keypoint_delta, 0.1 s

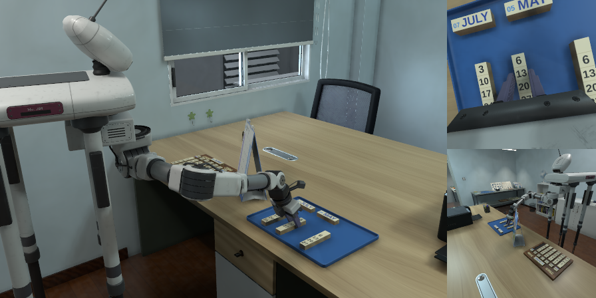R 243 781 1361, 39 88 26, 57 -1 -82, 29. Base. Camera 1558, -1 34 94, 100 3 0

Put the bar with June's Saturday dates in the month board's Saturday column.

R500501499506500491493500509 B500500500
